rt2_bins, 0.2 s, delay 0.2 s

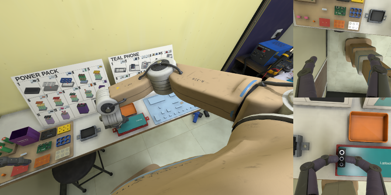R 422 -53 30, 34 -5 -94, -14 -99 0, 13, tips 0 -16 130, 0 14 131. L 329 309 235, 0 0 -100, 0 -100 0, 126, tips 0 75 146, 0 -74 147. Base. Head -30 50. Camera 85 -37 618, 55 -33 -76, -51 -86 0

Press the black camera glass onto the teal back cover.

0 128 127 128 128 128 128 255 128 128 128 128 128 128 128 128 128 128 128 128 0 128 128 128 128 128 128 128 128 128 128 128
